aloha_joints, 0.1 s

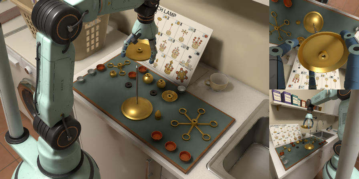R joints 2 -1 97 3 77 -79, 405 -2 302, 0 4 -100, 24 97 4, 124, tips 0 -51 149, 72 33 147, -72 32 147. Torso joints 291. Base. Camera -315 -627 1014, 53 49 -69, 68 -73 0
[0.035, -0.010, 1.692, 0.049, 1.337, -1.375, 0.87, 0.000, -0.051, 0.149, 0.072, 0.033, 0.147, -0.072, 0.032, 0.147, 0.291, 0.000, 0.000, 0.000]

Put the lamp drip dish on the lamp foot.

[0.068, -0.066, 1.763, 0.047, 1.318, -1.407, 0.77, 0.000, -0.051, 0.149, 0.049, 0.028, 0.152, -0.048, 0.028, 0.152, 0.291, 0.000, 0.000, 0.000]
